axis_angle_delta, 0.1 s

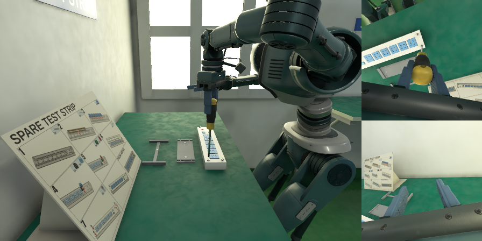R 397 -295 204, 90 44 -6, 44 -90 -2, 58. L 360 153 213, 1 0 -100, 53 85 0, 32. Base. Camera 453 887 402, 0 -96 -30, -100 0 0

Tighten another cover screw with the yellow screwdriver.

right position: 0.0 0.0 0.0
left position: -0.1 0.0 0.8; rotation: 0.00 0.00 1.00 7.5; gripper: 0.0
base: 0.0 0.0 0.0
